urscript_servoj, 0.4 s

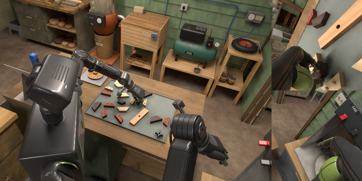R joints 114 46 -75 100 -98 98 -127, 490 -198 430, 0 0 -100, 100 0 0, 96, tips 15 -12 123, 21 106 124, 4 106 125, -13 107 122, -28 104 102. L joints 44 85 -69 102 73 -27 -21, 448 453 38, 18 29 -94, -79 61 4, 8, tips 15 -30 124, 15 -64 125, 7 -43 64, -10 -41 57, -21 -40 52. Torso joints 472. Base. Camera 185 -458 991, 18 72 -67, 98 -19 7
servoj([1.9964, 0.7993, -1.3016, 1.7481, -1.7024, 1.7053, -2.2217]) # right
rq_move(0) # right
set_thumb([0.015, -0.012, 0.123]) # right
set_index([0.021, 0.106, 0.124]) # right
set_middle([0.004, 0.106, 0.125]) # right
set_ring([-0.013, 0.107, 0.122]) # right
set_little([-0.028, 0.104, 0.102]) # right
servoj([0.7640, 1.4857, -1.2005, 1.7774, 1.2717, -0.4796, -0.3645]) # left
rq_move(232) # left
set_thumb([0.015, -0.030, 0.124]) # left
set_index([0.015, -0.064, 0.125]) # left
set_middle([0.007, -0.043, 0.064]) # left
set_ring([-0.010, -0.041, 0.057]) # left
set_little([-0.021, -0.040, 0.052]) # left
set_torso([0.472])
set_base([0.000, 0.000, 0.0000])

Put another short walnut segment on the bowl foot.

servoj([1.9970, 0.7995, -1.3013, 1.7494, -1.7021, 1.7059, -2.2206]) # right
servoj([0.7853, 1.6440, -1.1626, 1.8313, 1.4467, -0.5062, -0.4478]) # left
rq_move(255) # left
set_thumb([0.016, -0.044, 0.120]) # left
set_index([0.018, -0.049, 0.120]) # left
set_middle([0.007, -0.045, 0.062]) # left
set_ring([-0.011, -0.043, 0.056]) # left
set_little([-0.021, -0.042, 0.051]) # left
set_base([0.000, 0.000, -0.0003])
